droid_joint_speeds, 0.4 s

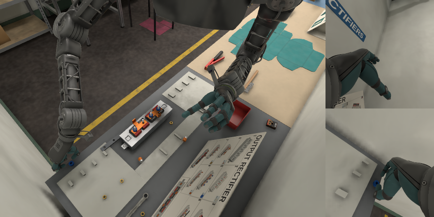R joints 33 44 -60 79 16 -52 74, 583 -345 17, 1 0 -100, 91 -40 1, 16, tips 17 25 107, 17 69 108, 7 43 74, -10 40 66. L joints -25 3 -15 134 35 0 4, 460 93 395, 77 -61 -15, -50 -44 -75, 96, tips 15 12 123, 21 -106 124, 4 -106 125, -13 -107 122. Torso joints 486. Base. Camera 745 87 805, -56 -16 -81, -30 95 3

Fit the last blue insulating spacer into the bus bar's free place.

[-0.01, -0.02, 0.00, -0.03, -0.03, 0.02, 0.02, 0.83, 0.000, 0.000, 0.000, 0.000, 0.000, 0.000, 0.000, 0.000, 0.000, 0.000, 0.000, 0.000, 0.00, 0.00, 0.00, 0.00, 0.00, 0.00, 0.00, 0.00, 0.000, 0.000, 0.000, 0.000, 0.000, 0.000, 0.000, 0.000, 0.000, 0.000, 0.000, 0.000, 0.000, 0.000, 0.000, 0.000]
